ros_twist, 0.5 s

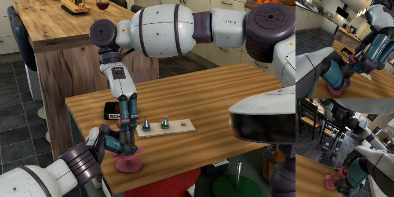R 692 100 163, 1 -1 -100, -99 14 -1, 43, tips 22 25 153, 30 88 155, 6 88 155. L 695 108 85, 22 -86 -47, -97 -25 0, 39, tips 21 -26 153, 29 -85 154, 6 -85 154. Camera -120 368 647, 83 -34 -44, -39 -92 -3

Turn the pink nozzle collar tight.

right_twist: {linear: {x: 0.000, y: 0.000, z: 0.002}, angular: {x: 0.00, y: 0.01, z: -0.94}}
right_gripper: {position: 0.045}
right_thumb: {thumb_x: 0.000, thumb_y: -0.030, thumb_z: 0.004}
right_index: {index_x: 0.001, index_y: 0.014, index_z: 0.004}
right_middle: {middle_x: -0.001, middle_y: 0.013, middle_z: 0.002}
left_twist: {linear: {x: 0.000, y: 0.000, z: 0.000}, angular: {x: 0.00, y: 0.00, z: 0.00}}
left_gripper: {position: 0.024}
left_thumb: {thumb_x: 0.000, thumb_y: 0.000, thumb_z: 0.000}
left_index: {index_x: 0.000, index_y: 0.000, index_z: 0.000}
left_middle: {middle_x: 0.000, middle_y: 0.000, middle_z: 0.000}
